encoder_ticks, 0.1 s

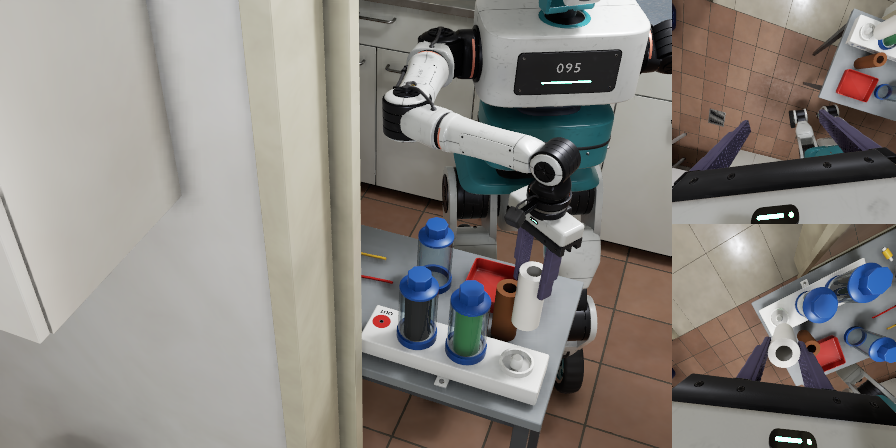R joints 99 22 -88 69 -84 98 -73, 553 -131 230, -1 -1 -100, -86 -51 1, 49. L joints 150 45 -119 102 132 -99 50, 374 233 400, 0 0 -100, 0 -100 0, 128. Torso joints 337. Base. Camera 1590 -475 1248, -77 0 -64, 3 100 -3
3172,2295,1043,2834,1095,3165,1218,49,3759,2561,694,3214,3552,920,2617,128,337,0,0,2048

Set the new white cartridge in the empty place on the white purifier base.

3131,2288,1027,2787,1064,3118,1191,31,3759,2562,694,3214,3552,920,2617,128,337,0,0,2048
